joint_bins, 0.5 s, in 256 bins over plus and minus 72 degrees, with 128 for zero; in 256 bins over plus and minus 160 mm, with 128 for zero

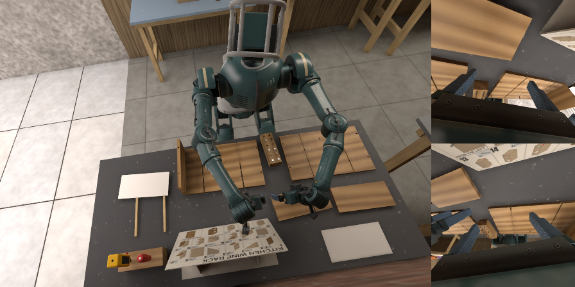R joints 101 8 -116 34 -43 104 23, 556 -118 181, -40 19 -90, -2 -98 -20, 108. L joints 90 10 -97 45 -59 95 42, 538 55 113, -38 -27 -88, 18 -96 22, 110. Torso joints 351. Base. Camera 783 -209 1105, -49 -1 -87, 13 99 -8

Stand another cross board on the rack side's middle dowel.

128 128 128 128 128 128 128 249 128 128 128 128 128 128 128 255 128 141 189 128
